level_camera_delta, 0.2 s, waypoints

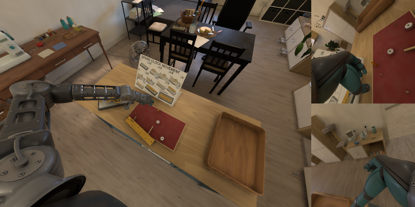R 503 494 -317, 26 57 78, 83 29 -49, 96, tips 15 -12 123, 21 106 124, 4 106 125, -13 107 122. L -66 665 402, 1 96 29, -100 1 0, 27, tips 15 -26 124, 24 -68 125, 7 -68 125, -10 -40 66. Base. Head 36 59. Camera 786, 0 85 52, 100 0 0

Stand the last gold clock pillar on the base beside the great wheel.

R500500500 L580525485503518501501t500500500i500500500m500500500r500499499 E500500
